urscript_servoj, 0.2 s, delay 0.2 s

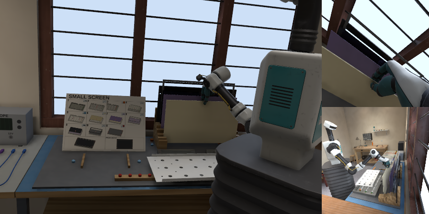R joints 29 24 97 -4 -85 33, 556 -450 1101, 16 -13 -98, 77 -60 21, 0, tips 15 39 124, 23 52 126, 6 53 125, -10 40 59, -21 40 53. Torso joints 449. Base. Camera -247 823 1433, 64 -73 -25, -74 -67 8
servoj([0.5138, 0.4262, 1.6905, -0.0660, -1.4891, 0.5682])
rq_move(255)
set_thumb([0.015, 0.039, 0.124])
set_index([0.023, 0.052, 0.126])
set_middle([0.006, 0.053, 0.125])
set_ring([-0.010, 0.040, 0.059])
set_little([-0.021, 0.040, 0.053])
set_torso([0.449])
set_base([0.000, 0.000, 0.0000])

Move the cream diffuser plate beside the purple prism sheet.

servoj([0.6883, 0.4362, 1.7198, -0.0468, -1.6721, 0.4859])
set_thumb([0.017, 0.051, 0.120])
set_index([0.022, 0.046, 0.123])
set_middle([0.006, 0.047, 0.122])
set_ring([-0.010, 0.041, 0.057])
set_little([-0.021, 0.041, 0.052])
set_base([0.000, 0.000, -0.0001])
